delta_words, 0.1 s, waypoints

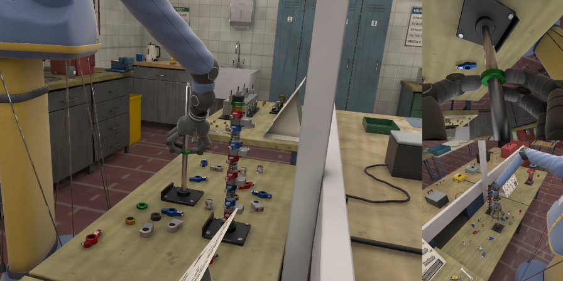R -70 422 1313, -22 84 49, -98 -17 -14, 27, tips 0 -28 158, 15 25 160, -15 20 159. Base. Camera 602, 2 28 96, 100 -6 0

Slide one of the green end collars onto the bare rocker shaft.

R left 1 down 61 tipnear 5 tipright 2 close 14t500504499i500494498m500500500 B501500500
